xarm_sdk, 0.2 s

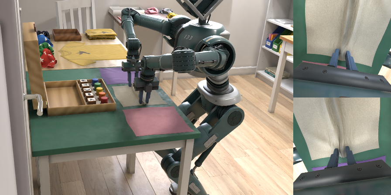R 331 -110 775, 0 18 -98, 100 0 0, 23. L 334 99 775, 1 -18 -98, -100 0 -1, 22. Base. Camera 848 1655 1525, -29 -86 -41, -95 29 6
right.set_servo_cartesian([330.7, -110.1, 774.9, 179.9, -10.3, 89.8])
right.set_gripper_position(176)
left.set_servo_cartesian([333.6, 98.6, 774.9, -179.6, -10.1, -90.2])
left.set_gripper_position(168)
base.move(0.0, 0.0, 0.0)

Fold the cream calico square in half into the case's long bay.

right.set_servo_cartesian([330.7, -111.1, 770.9, 179.9, -10.2, 89.7])
right.set_gripper_position(122)
left.set_servo_cartesian([334.6, 99.7, 771.9, -179.6, -10.1, -90.2])
left.set_gripper_position(115)
